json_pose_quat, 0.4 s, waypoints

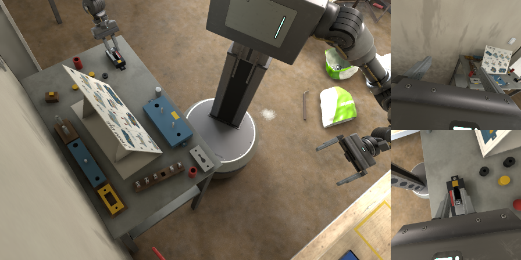R 205 -575 67, 28 50 -82, 88 -48 0, 27. L 455 399 351, 74 -64 -18, -65 -76 5, 110. Base. Camera 966 78 1231, -43 -11 -90, -42 90 9
{"right": {"position": [0.205, -0.575, 0.067], "rotation": [0.153, -0.820, -0.486, -0.260], "gripper": 0.027}, "left": {"position": [0.455, 0.399, 0.351], "rotation": [0.239, 0.728, -0.249, 0.592], "gripper": 0.110}, "base": [0.000, 0.000, 0.000]}

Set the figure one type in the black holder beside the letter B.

{"right": {"position": [0.226, -0.517, 0.114], "rotation": [0.146, -0.826, -0.479, -0.258]}, "left": {"position": [0.455, 0.400, 0.351]}}
